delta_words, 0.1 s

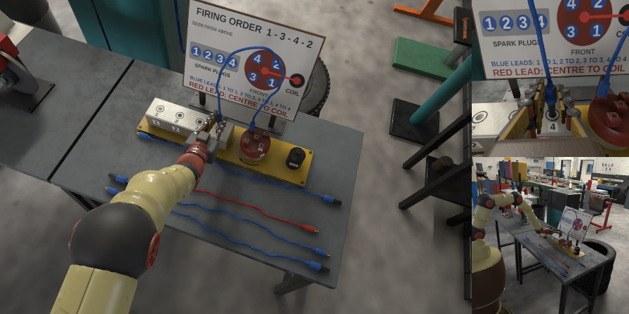R 0 850 588, 32 31 90, 94 0 -33, 19. Base. Camera 993, 6 88 47, 100 -7 0

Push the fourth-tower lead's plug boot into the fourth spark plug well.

R right 1 down 3 near 1 tipaway 0 close 19 B500500500
